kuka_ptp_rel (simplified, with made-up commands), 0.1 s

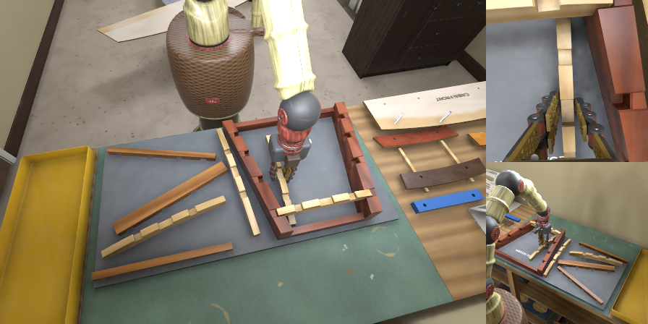R joints -21 29 27 83 0 41 14, 614 228 42, 1 0 -100, 13 -99 0, 26. Torso joints 246. Base. Camera 942 99 684, -51 2 -86, 4 100 1

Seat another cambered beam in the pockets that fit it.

GRIP(8.4)
